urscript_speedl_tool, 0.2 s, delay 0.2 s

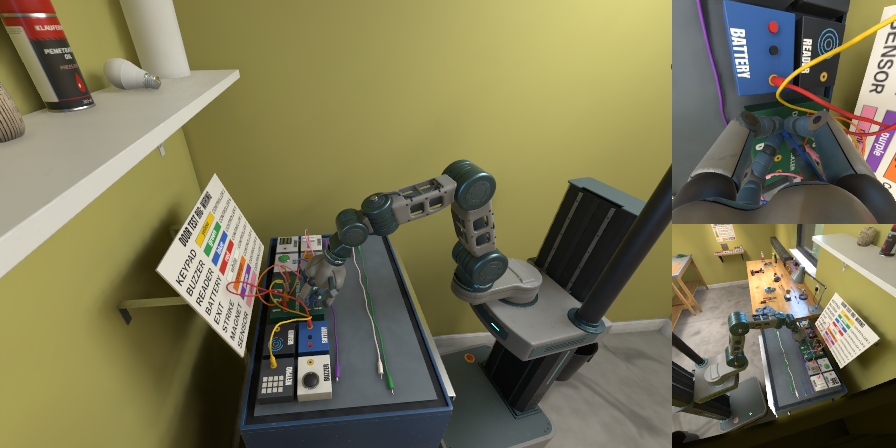R -82 641 585, -43 90 -4, -69 -31 65, 5, tips 0 -11 157, 12 0 157, 0 12 157, -12 0 157. Base. Camera 1676, -1 55 83, 100 1 0

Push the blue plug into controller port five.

speedl(in_tool([-0.010, -0.006, 0.023, 0.00, 0.00, 0.00]), a=5)
rq_move(255)
set_thumb([0.000, 0.000, 0.000])
set_index([0.000, 0.000, 0.000])
set_middle([0.000, 0.000, 0.000])
set_ring([0.000, 0.000, 0.000])
set_base([0.000, 0.000, 0.00])
